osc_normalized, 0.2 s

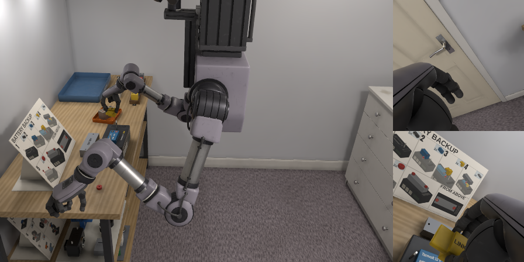R 471 -373 270, -1 -1 -100, 98 -22 -1, 28, tips 15 25 124, 22 68 126, 5 68 125, -12 43 56, -28 40 51. L 469 349 281, -1 0 -100, -96 -26 1, 60, tips 15 -9 124, 24 -84 125, 5 -84 125, -11 -40 66, -27 -37 59. Base. Camera 109 1257 1099, -3 -87 -50, -100 1 4

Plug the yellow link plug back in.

[0.026, -0.268, -0.140, 0.004, -0.001, 0.128, 0.73, 0.000, 0.000, 0.000, 0.000, 0.000, 0.000, 0.000, 0.000, 0.000, 0.000, 0.000, 0.000, 0.000, 0.000, 0.000, 0.000, 0.000, 0.000, 0.000, 0.000, 0.000, -0.25, 0.000, 0.000, 0.000, 0.000, 0.000, 0.000, 0.000, 0.000, 0.000, 0.000, 0.000, 0.000, 0.000, 0.000, 0.000, 0.000, 0.000, 0.000]
